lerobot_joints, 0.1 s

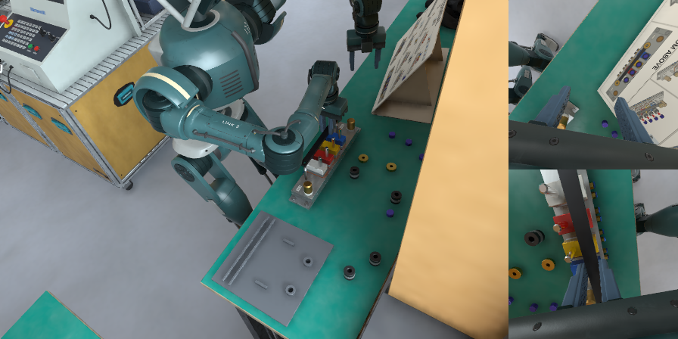R joints 83 1 -95 100 -98 86 14, 329 83 114, 0 0 -100, -100 8 0, 17. L joints 118 80 -122 125 -89 83 -21, 349 340 167, 0 0 -100, 90 43 0, 64. Torso joints 389. Base. Camera 670 -676 961, -43 48 -76, 86 49 -17
{"right_j1.pos": 82.8, "right_j2.pos": 1.4, "right_j3.pos": -94.9, "right_j4.pos": 100.3, "right_j5.pos": -98.2, "right_j6.pos": 86.3, "right_j7.pos": 13.9, "right_grip.pos": 16, "left_j1.pos": 117.7, "left_j2.pos": 79.6, "left_j3.pos": -122.0, "left_j4.pos": 124.7, "left_j5.pos": -88.8, "left_j6.pos": 83.3, "left_j7.pos": -21.1, "left_grip.pos": 58, "t1.pos": 389.3, "forward.pos": 0.0, "left.pos": 0.0, "turn_left.pos": 0.0}

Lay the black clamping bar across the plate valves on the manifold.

{"right_j1.pos": 82.0, "right_j2.pos": 1.5, "right_j3.pos": -95.8, "right_j4.pos": 100.0, "right_j5.pos": -99.1, "right_j6.pos": 85.7, "right_j7.pos": 13.7, "right_grip.pos": 9, "left_j1.pos": 117.7, "left_j2.pos": 79.7, "left_j3.pos": -122.0, "left_j4.pos": 124.8, "left_j5.pos": -88.8, "left_j6.pos": 83.3, "left_j7.pos": -21.1, "left_grip.pos": 58, "t1.pos": 389.4, "forward.pos": 0.0, "left.pos": 0.1, "turn_left.pos": 0.0}
